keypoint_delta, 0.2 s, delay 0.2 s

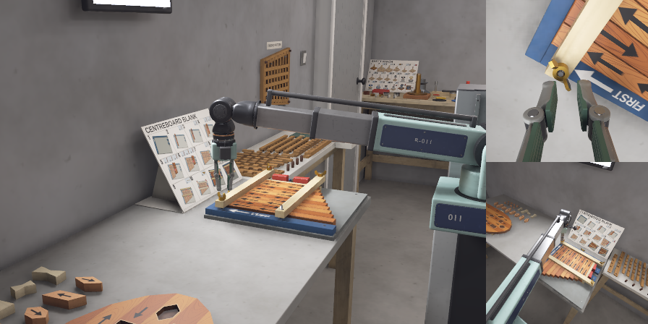R -57 471 1509, 0 100 0, 99 0 15, 21. Base. Camera 1440, 0 26 97, 100 0 0

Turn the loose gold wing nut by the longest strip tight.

R497503502493501498507501502 B500500500
